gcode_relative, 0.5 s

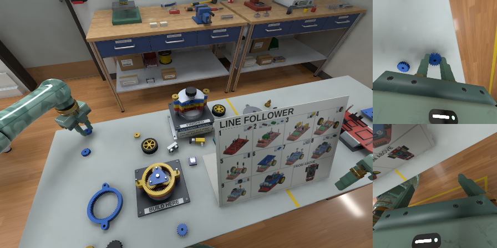R 299 -496 115, -11 0 -99, 1 -100 0, 110. L 558 430 31, 1 0 -100, 94 -33 1, 27. Base. Head 0 50. Camera 144 0 567, 64 0 -77, 0 -100 0

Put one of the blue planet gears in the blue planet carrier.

T2 G91 G1 X-48.9 Y-77.1 Z60.2 A-0.2 B-0.1 C3.6 S0.0
